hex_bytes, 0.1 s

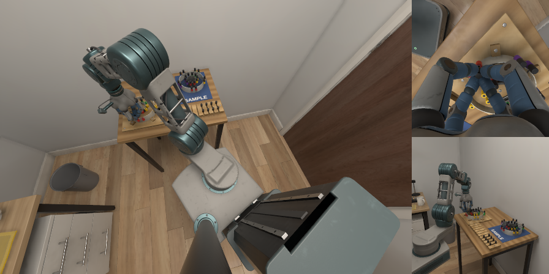R -367 578 428, 1 100 0, -22 0 97, 8, tips 0 -18 156, 13 0 156, 0 9 153, -11 0 157. Base. Camera 651, 0 89 46, 100 0 0

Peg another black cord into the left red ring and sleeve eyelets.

8027FE823800800800FFF800800800800800800800800800800800800800800800
